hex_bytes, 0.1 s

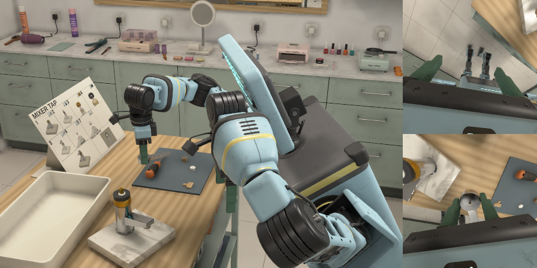R -193 756 1359, 0 100 0, -19 0 98, 41. L 47 613 932, 0 100 0, -16 0 99, 110. Base. Camera 1825, -1 45 90, 100 1 0

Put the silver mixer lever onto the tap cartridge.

86F6ED7D47FB7F6964B68800800800800800800000800800800
